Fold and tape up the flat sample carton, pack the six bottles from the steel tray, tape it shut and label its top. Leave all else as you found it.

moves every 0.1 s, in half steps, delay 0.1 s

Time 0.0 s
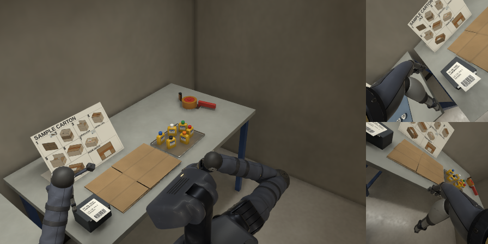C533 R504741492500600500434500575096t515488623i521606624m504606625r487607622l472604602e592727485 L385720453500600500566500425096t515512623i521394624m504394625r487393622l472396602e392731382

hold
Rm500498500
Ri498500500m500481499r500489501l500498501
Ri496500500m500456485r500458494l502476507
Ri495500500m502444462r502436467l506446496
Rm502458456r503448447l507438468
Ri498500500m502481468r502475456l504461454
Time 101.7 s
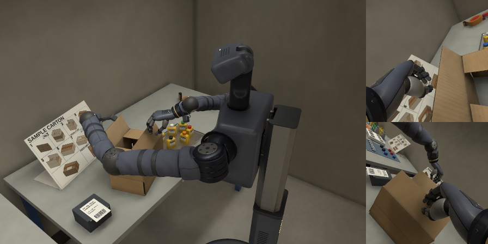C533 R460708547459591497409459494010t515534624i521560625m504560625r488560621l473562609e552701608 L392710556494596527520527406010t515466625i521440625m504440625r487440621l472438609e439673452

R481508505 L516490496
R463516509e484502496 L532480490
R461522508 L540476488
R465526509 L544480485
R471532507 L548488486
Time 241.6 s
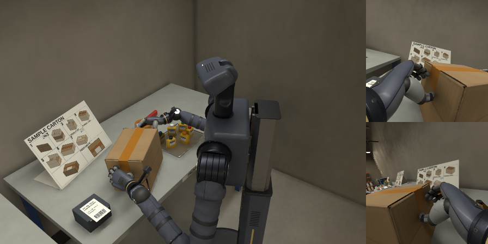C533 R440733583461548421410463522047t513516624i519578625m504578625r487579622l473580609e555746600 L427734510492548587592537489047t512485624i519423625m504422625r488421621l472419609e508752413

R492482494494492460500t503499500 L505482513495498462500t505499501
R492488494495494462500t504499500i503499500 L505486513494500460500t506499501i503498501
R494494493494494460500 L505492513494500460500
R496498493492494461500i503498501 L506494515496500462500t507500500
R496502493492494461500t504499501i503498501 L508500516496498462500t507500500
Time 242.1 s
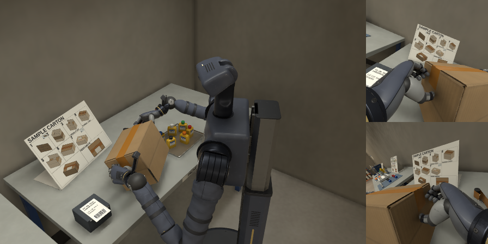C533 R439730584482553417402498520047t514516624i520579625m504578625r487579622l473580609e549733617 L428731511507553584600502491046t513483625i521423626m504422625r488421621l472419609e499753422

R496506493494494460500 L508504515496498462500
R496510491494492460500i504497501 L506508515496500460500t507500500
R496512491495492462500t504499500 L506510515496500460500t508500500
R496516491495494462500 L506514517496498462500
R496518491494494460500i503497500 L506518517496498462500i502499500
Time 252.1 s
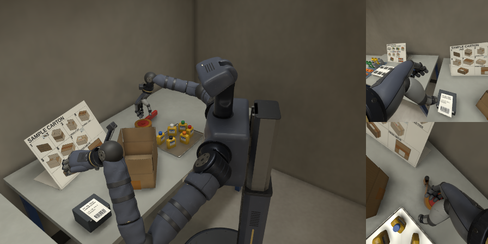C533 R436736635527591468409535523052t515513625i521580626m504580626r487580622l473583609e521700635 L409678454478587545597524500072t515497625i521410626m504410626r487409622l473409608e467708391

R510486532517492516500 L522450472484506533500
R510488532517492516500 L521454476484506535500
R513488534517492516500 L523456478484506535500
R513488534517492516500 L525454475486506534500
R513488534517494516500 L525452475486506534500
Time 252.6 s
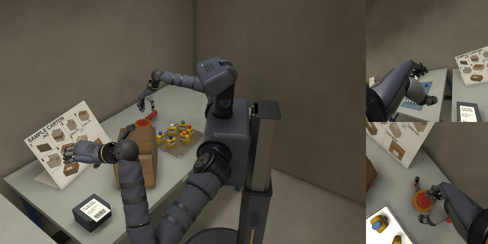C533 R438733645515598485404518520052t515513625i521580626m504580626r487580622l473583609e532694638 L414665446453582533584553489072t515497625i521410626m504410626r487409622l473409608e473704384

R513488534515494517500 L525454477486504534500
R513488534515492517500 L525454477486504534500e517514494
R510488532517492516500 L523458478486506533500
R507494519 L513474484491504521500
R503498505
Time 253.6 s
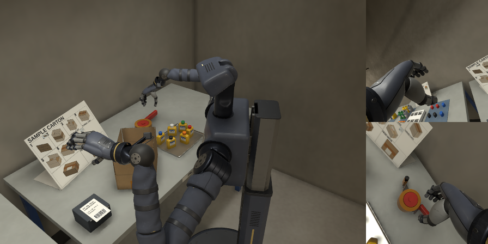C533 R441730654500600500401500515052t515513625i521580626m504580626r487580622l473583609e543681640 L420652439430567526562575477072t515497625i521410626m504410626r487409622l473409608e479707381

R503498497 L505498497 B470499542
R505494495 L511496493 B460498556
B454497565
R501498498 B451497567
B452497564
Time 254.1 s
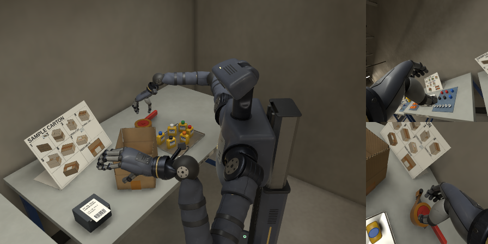C533 R433729630500600500400500496052t515513625i521580626m504580626r487580622l473583609e537681636 L452652415426567512566575489072t515497625i521410626m504410626r487409622l473409608e516707371

L499500502 B458498557
B467498546
B478499530
R497504503 L492502502 B489500511
R497504505 L491502504 B489500492
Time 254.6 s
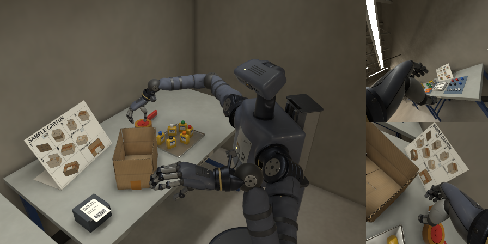C533 R430729608500600500402500479052t515513625i521580626m504580626r487580622l473583609e531681630 L487652399425566500566575500072t515497625i521410626m504410626r487409622l473409608e561707366

B476500476
R505498505 L503498505 B462501464
B454502457
B455501458
R502500500 B465501469
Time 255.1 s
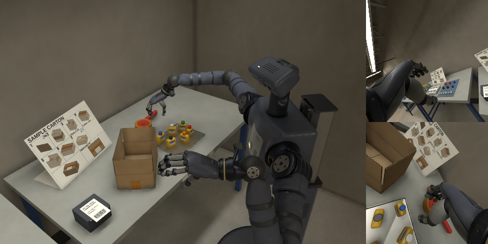C533 R460729628500600500400500490052t515513625i521580626m504580626r487580622l473583609e558680637 L492652414426566508566575493072t515497625i521410626m504410626r487409622l473409608e563707371

R490506494 B481500483
R486506493 L484508494
hold
hold
hold
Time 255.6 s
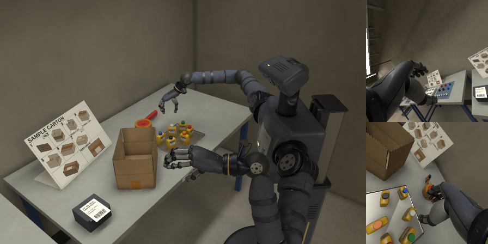C533 R472730634500600500400500494052t515513625i521580626m504580626r487580622l473583609e576680640 L494652419426567511566574490072t515497625i521410626m504410626r487409622l473409608e565707374

hold
hold
hold
hold
hold
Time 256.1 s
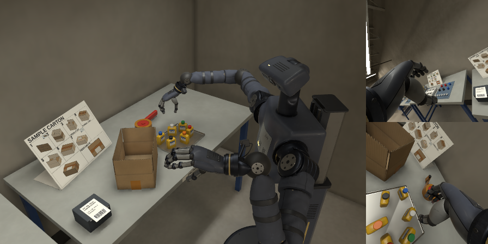C533 R472730633500600500400500494052t515513625i521580626m504580626r487580622l473583609e575680640 L495652419426567511566575490072t515497625i521410626m504410626r487409622l473409608e566707374

L496530483500512494500
L488564468499520488500
L489586474501518489500
L498590492
L505590511500494502500e533596558
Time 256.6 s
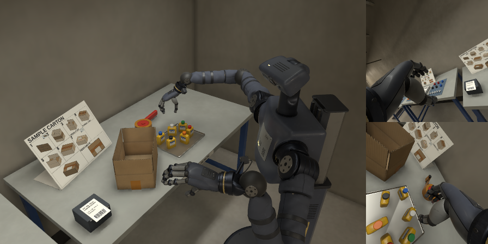C533 R472730633500600500400500494052t515513625i521580626m504580626r487580622l473583609e575680640 L493666415432571520569571483072t515497625i521410626m504410626r488409622l473409608e570718378

R500504502 L508584523498484509500
R503520503 L507570521498484509500
R505540503 L506550515500488506500
R505564503 L504526507
R505578503 L501510504500498500500
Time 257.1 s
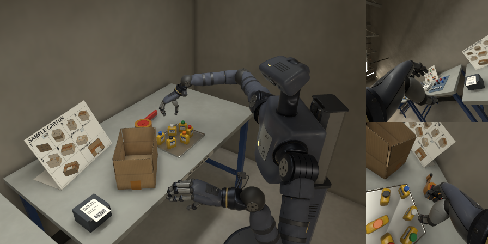C533 R472735634500600500400500494052t515513625i521580626m504580626r487580622l473583609e576680640 L495684419426567512566575490072t515497625i521410626m504410626r488409622l473409608e580740394

R505556503
hold
hold
hold
hold
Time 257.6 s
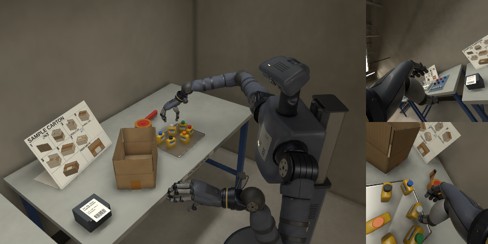C533 R473745634500600500400500494052t515513625i521580626m504580626r487580622l473583609e575682640 L495685419426567512566575490072t515497625i521410626m504410626r488409622l473409608e581741395

hold
R504522501t500503500i500498500m500499500r500498500l500498500
R508542500t501508499i500496499m500498499r500494500l500493500
R506550500t500505500i500495500m500495500l500495500
R502542501t500505500i500495500m500495500l500495500
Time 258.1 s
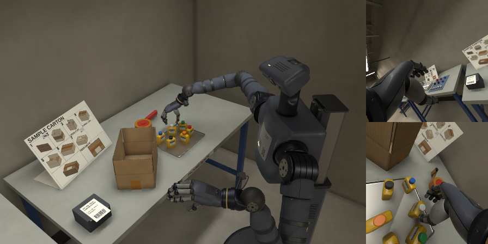C533 R474750635500600500400500494045t515518624i521577625m504579625r487577622l473579609e576683640 L495685419426567512566575490072t515497625i521410626m504410626r488409622l473409608e581741395

R500524500m500495500
R500506500t500503500i500499500m501500500r500499500
Rt500509498i500496499m500498499
Rt500502500i500498500m500499500r500494500l500495500
Rt500505499i500496500m500497500l500494500
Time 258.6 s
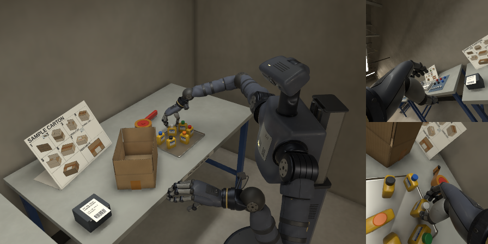C533 R474755635500600500400500494033t515524624i521572625m504574625r487574622l473575609e575686640 L495685419426567512566575490072t515497625i521410626m504410626r488409622l473409608e581741395

Rt500503501i500495501m500494501r500493500l500494500
Rt500510500i500489500m500489500r500489500l500489500
Ri500489500m500488500r500494500l500495500
Rt500503500i500494500m500494500r500494500l500495500
Rt500498500i500499500m500498500l500497500
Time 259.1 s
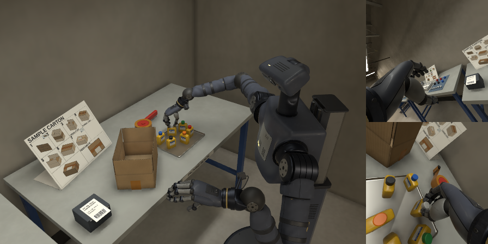C533 R474755635500600500400500494016t515531625i521562626m504563626r487562622l473564609e575686640 L495685419426567512566575490072t515497625i521410626m504410626r488409622l473409608e581741395

Rt500505498i499497498r500495500l500495500
Rt501512497i499494498m500498499
Rt501516495i499493497m500497498
Ri500493498
Ri500492498m500496498l500499500
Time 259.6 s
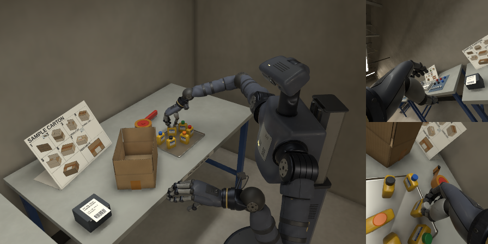C533 R474755635500600500400500494015t515533624i521561625m504563625r487557622l473559609e575686640 L495685419426567512566575490072t515497625i521410626m504410626r488409622l473409608e581741395

Rt502512496
Ri499491497m501495498
hold
hold
R500464498
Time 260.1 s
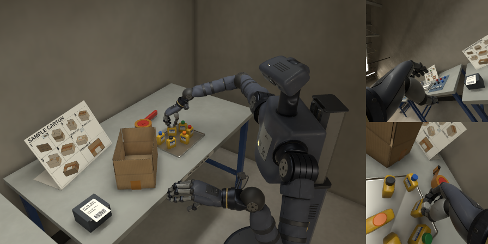C533 R474755635500600500400500494014t515533624i521561625m504563625r487557622l473558609e575686640 L495685419426567512566575490072t515497625i521410626m504410626r488409622l473409608e581741395

R497428495
R486410479
R478418460 L501500498
R465424445500498500500
R459430436
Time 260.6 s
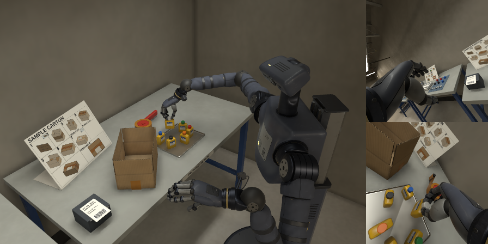C533 R471736629500600500400500494014t515533624i521561625m504563625r487556622l473558609e575683640 L495684419426567512566575490072t515497625i521410626m504410626r488409622l473409608e581741395

R458432430500496500500
R457430428
R457430428500496500500
R457430428
R458430430500498500500
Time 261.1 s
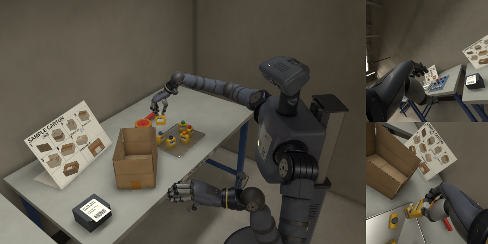C533 R459718610500600500400500491014t515533624i521561625m504563625r487556622l473558609e558697633 L495685419426567512566574490072t515497625i521410626m504410626r488409622l473409608e581741395

R458432430500496500500
R459440428
R460452423
R463472419
R468494413
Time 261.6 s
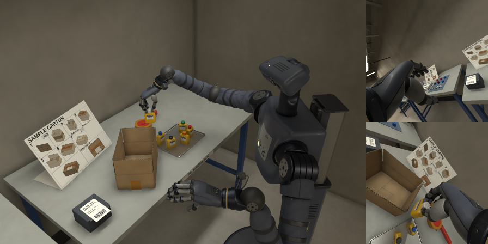C533 R448703591500600500401500489014t515533624i521561625m504563625r487556622l473558609e536697621 L495685419426567512566575490072t515497625i521410626m504410626r488409622l473409608e581741395

R471516408500502502500
R472530404500504502500
R473536402500506500500
R473536404e464512447
R473538404500504500500e466510447
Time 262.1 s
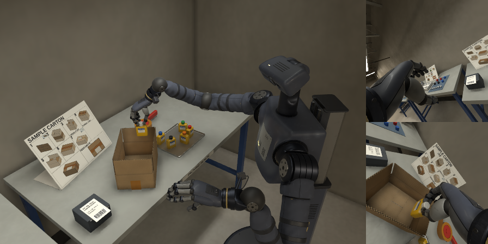C533 R440709566500600500400500492014t515533624i521561625m504563625r487556622l473558609e524700607 L495685419426567512566574490072t515497625i521410626m504410626r488409622l473409608e581741395

R472538406
R470540406
R469544411500502502500
R476558428
R483572451
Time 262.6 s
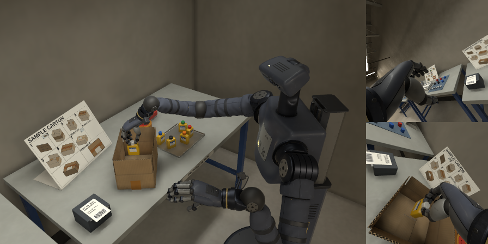C533 R432720541500600501400500495014t515533624i521561625m504563625r487556622l473558609e515703591 L495685419426567512566574490072t515497625i521410626m504410626r488409622l473409608e581741395

R492590477
R499600494
R502602500
R500594500
R500572500
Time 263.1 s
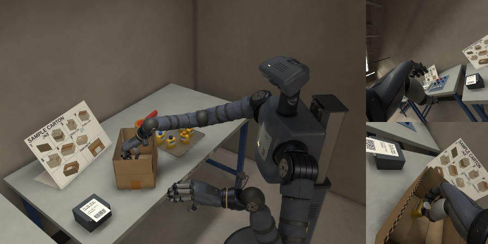C533 R431745536500600500400500495014t515533624i521561625m504563625r487556622l473558609e517713586 L495685419426567512566574490072t515497625i521410626m504410626r488409622l473409608e581741395

R502548500t501512497i500492498m500495498
R500522502
R500508502
hold
hold
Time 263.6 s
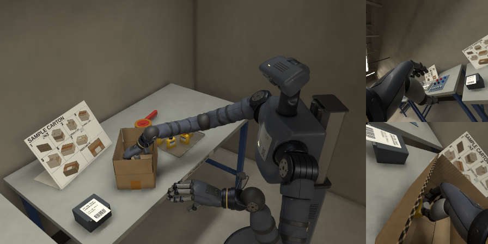C533 R431754536500600500400500495014t515533624i521561626m504563625r487556622l473558609e520718585 L495684419426567512566575490072t515497625i521410626m504410626r488409622l473409608e581741395

Rt501506498i500496499m500497499
R500500500t501500500i500501500m500499500
Rt500499500i500502500m500502500r500502500l500502500
Rt500498500i500503500m500503500r500503500l500503500
Rt500497500i500504500m500504500r500505500l500505500
Rt500494500i500507500m500506500r500509500l500508500
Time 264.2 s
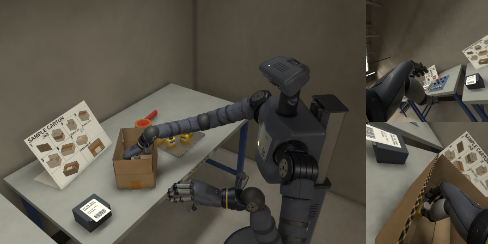C533 R431754536500600500400500495019t515530624i522563626m504565625r487559622l473560609e520718585 L495685419426567512566575490072t515497625i521410626m504410626r488409622l473409608e581741395

Ri500505500m500503500r500509500l500509500
Rr500508500l500508500
Ri499501500
hold
hold
R500498500
